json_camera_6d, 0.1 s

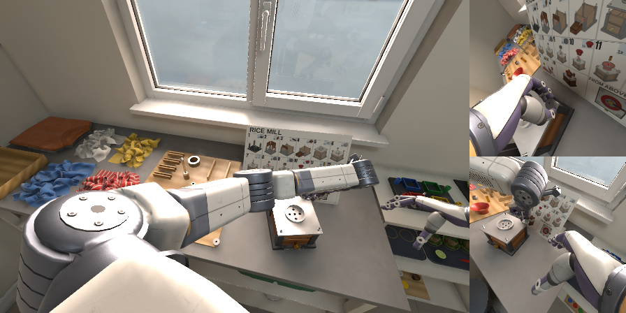R 469 191 567, -43 70 57, -17 -68 71, 96, tips 15 -12 123, 21 106 124, 4 106 125, -13 107 122, -28 104 102. L 274 146 749, 0 72 69, 86 35 -37, 20, tips 15 -29 124, 24 -64 125, 6 -64 125, -10 -40 66, -21 -39 59. Base. Camera 753, 0 -72 -69
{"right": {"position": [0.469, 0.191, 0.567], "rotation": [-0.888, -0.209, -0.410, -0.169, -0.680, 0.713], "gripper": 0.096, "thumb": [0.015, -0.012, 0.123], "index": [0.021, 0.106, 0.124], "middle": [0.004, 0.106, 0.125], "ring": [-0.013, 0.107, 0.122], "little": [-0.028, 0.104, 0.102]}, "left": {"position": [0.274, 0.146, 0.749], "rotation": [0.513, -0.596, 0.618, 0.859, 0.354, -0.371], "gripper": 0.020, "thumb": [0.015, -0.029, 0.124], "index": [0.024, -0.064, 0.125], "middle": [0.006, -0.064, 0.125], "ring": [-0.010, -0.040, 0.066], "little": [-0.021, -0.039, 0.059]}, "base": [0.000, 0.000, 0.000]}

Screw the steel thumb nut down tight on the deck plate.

{"right": {"position": [0.469, 0.192, 0.567], "rotation": [-0.888, -0.209, -0.410, -0.169, -0.680, 0.713], "gripper": 0.096, "thumb": [0.015, -0.012, 0.123], "index": [0.021, 0.106, 0.124], "middle": [0.004, 0.106, 0.125], "ring": [-0.013, 0.107, 0.122], "little": [-0.028, 0.104, 0.102]}, "left": {"position": [0.274, 0.146, 0.750], "rotation": [0.842, -0.375, 0.388, 0.540, 0.581, -0.609], "gripper": 0.002, "thumb": [0.017, -0.049, 0.117], "index": [0.022, -0.054, 0.122], "middle": [0.006, -0.056, 0.121], "ring": [-0.010, -0.040, 0.064], "little": [-0.021, -0.039, 0.057]}, "base": [0.000, 0.000, 0.000]}
